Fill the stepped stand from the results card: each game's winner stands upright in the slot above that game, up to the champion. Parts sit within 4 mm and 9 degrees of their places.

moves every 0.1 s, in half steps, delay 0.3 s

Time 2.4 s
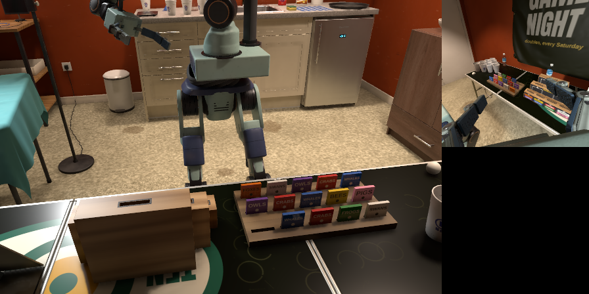C530 R445552498565530430436472428138e450461556

hold
B501502500
B502506500
B504511500
B506516500
B508522500
B510527501
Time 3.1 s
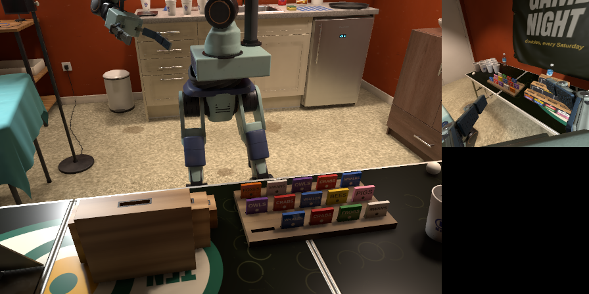C530 R448552497565529430436472428138e453461556

B512530501
B513532500
B513535500
B513536500
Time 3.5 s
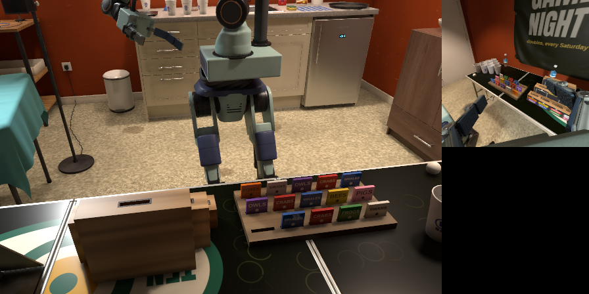C530 R459552495565529430436472428138e464461554

B514536501
B514535501
B513534500
B512532500
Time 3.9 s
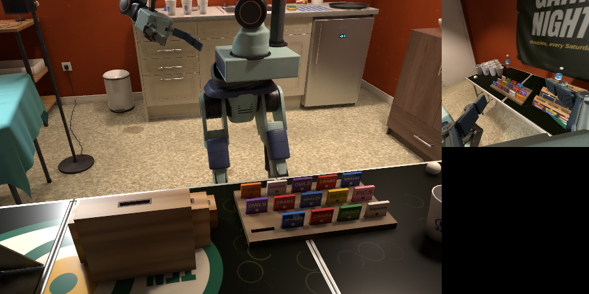C530 R476552492565529430436472428138e480461551

B510528500
B509523501
B507519500
B506515500
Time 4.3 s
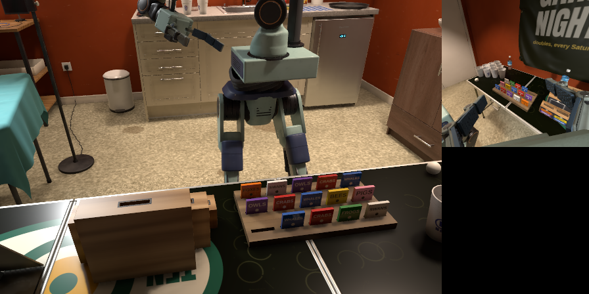C530 R490552489565530430436472428138e495461548

B503509500
hold
hold
hold
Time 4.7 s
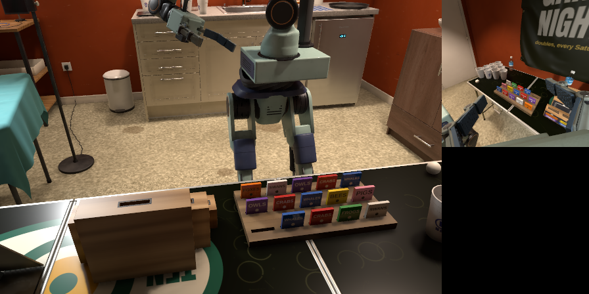C530 R497552488565530430436472428138e502461547

hold
R500500497500500500495
R502504482503504503500
R502506462507508504484
R508510436513512507500
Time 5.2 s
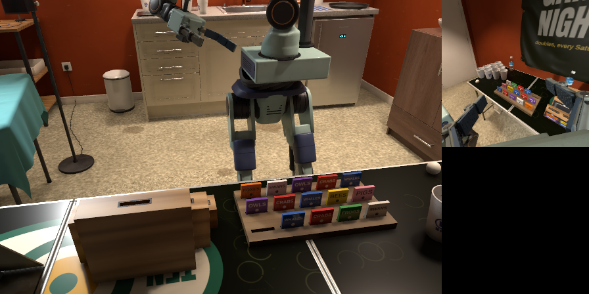C530 R497552488566530430436472428138e502461547

R509516418517518509483
R512520404520524512500
R515522398521526510478
R521524398521530510500
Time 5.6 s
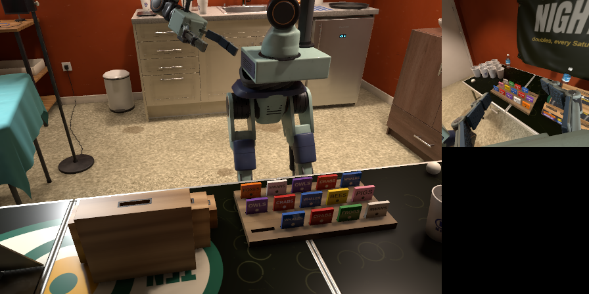C530 R498554478560536428433474431120e507457542

R524526401521532507478
R527528407521532507500
R528528414520534506479
R532528421518534504500
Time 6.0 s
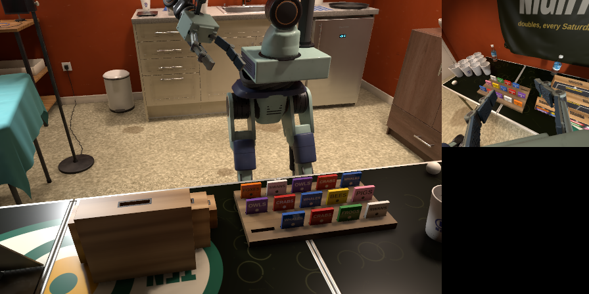C530 R502559456542551425422479441093e518452534

R536530428517536503479e529494481
R539532434516536502500
R540530441513536502479
R540528452511532500500
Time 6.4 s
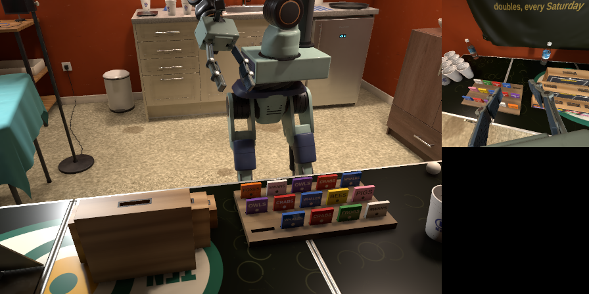C530 R508565437523563426410484459066e526450529

R539528459510530499500e527502459
R531522469507526499489
R526516480504518499500
R517512489503512500500
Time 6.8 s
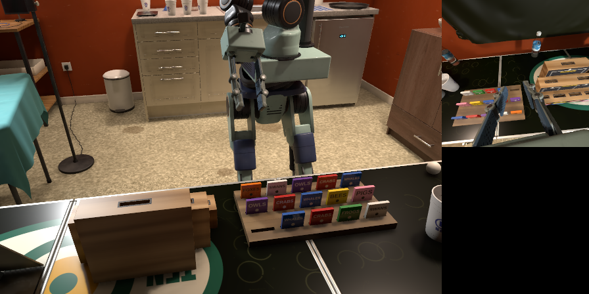C530 R517572425505570428403488481041e530451521

R513510490503510500500
R514510489503510500500
R514512489503512497500e530502476
R514510489501512499500e546502472
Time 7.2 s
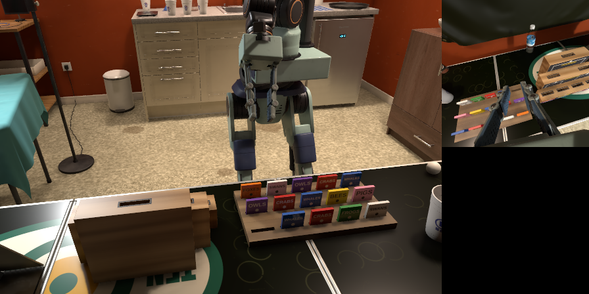C530 R522575421497572431401489493030e534451516

R516510490503510500500e557502472
R516510493503510500500e563504475
R516510493501510499500e565506478
R516510493501512499500e564508480
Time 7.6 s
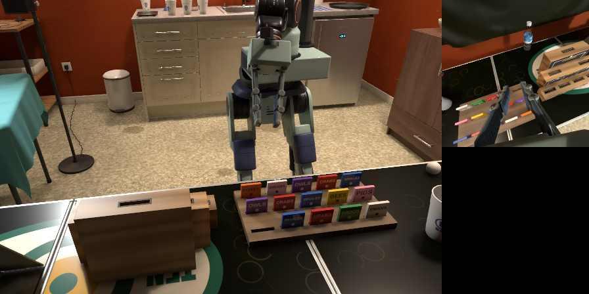C530 R525578419492573432400490501030e543452510

R516508490501512501500e565510481
R514508492501510501500e562512481
R514508492500510500500e560514484
R521514490501514499500e578522483
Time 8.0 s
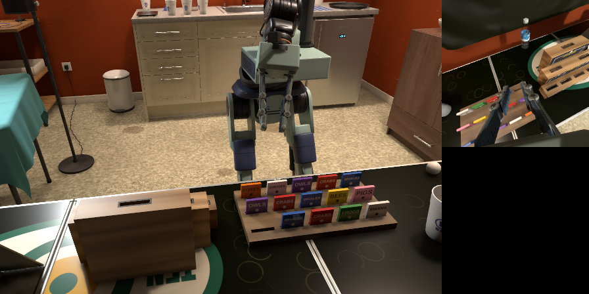C530 R529580417488574434401491509030e557454506

R534522489503522497500e605534481
R543524486501526499500e620544486
R548526486501530499500e627554493
R557532489501534499500e629564500
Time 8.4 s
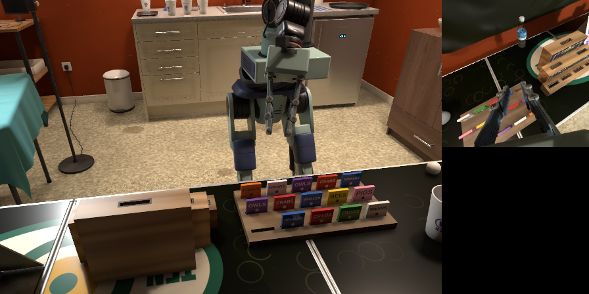C530 R533583415482575437402492518030e573458502

R562536492499538499500e619568510
R564536496499538499500
R562536501499538499500
R565538504497536500500
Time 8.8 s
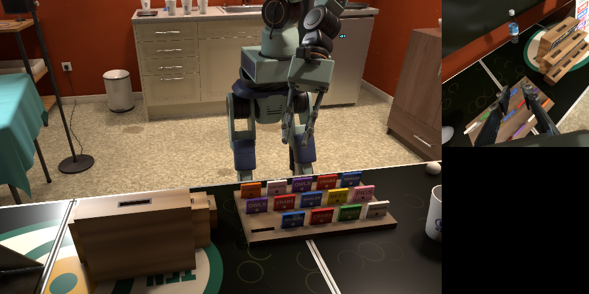C530 R545589413470577443409494541030e599471502

R568538506497536500500
R568538509497536500500
R566538513496536501500
R569538516496536501500
